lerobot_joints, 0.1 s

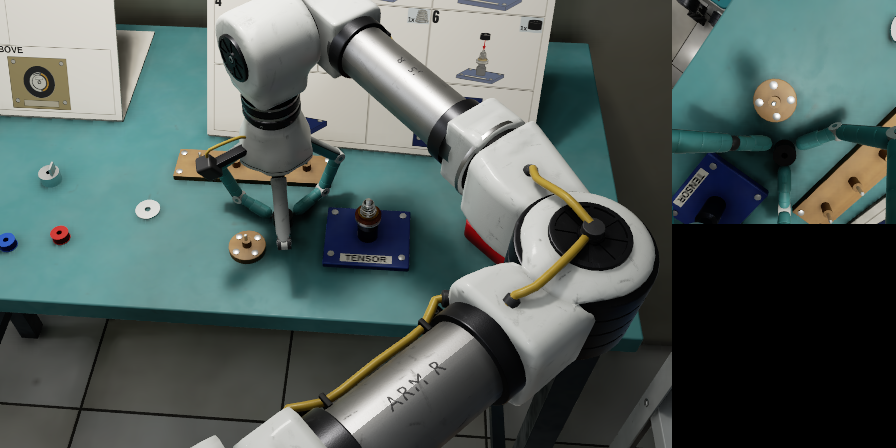R joints 96 59 -89 94 -90 91 -149, 554 -291 860, 0 0 -100, 100 7 0, 31, tips 0 -22 167, 19 11 167, -19 11 167. Torso joints 263. Base. Camera -38 -342 1622, 62 -1 -78, -4 -100 -1
{"j1.pos": 96.5, "j2.pos": 59.4, "j3.pos": -89.1, "j4.pos": 94.2, "j5.pos": -90.4, "j6.pos": 90.8, "j7.pos": -148.9, "grip.pos": 18, "thumb_x.pos": 0.0, "thumb_y.pos": -21.9, "thumb_z.pos": 167.3, "index_x.pos": 19.0, "index_y.pos": 10.9, "index_z.pos": 167.2, "middle_x.pos": -18.8, "middle_y.pos": 11.3, "middle_z.pos": 167.0, "t1.pos": 262.6, "forward.pos": 0.0, "left.pos": 0.0, "turn_left.pos": 0.0}

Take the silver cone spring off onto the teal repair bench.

{"j1.pos": 96.9, "j2.pos": 59.3, "j3.pos": -88.9, "j4.pos": 94.1, "j5.pos": -90.2, "j6.pos": 91.4, "j7.pos": -148.9, "grip.pos": 18, "thumb_x.pos": 0.0, "thumb_y.pos": -22.0, "thumb_z.pos": 167.2, "index_x.pos": 19.1, "index_y.pos": 11.0, "index_z.pos": 167.1, "middle_x.pos": -18.2, "middle_y.pos": 11.4, "middle_z.pos": 166.8, "t1.pos": 262.6, "forward.pos": 0.0, "left.pos": 0.0, "turn_left.pos": 0.0}
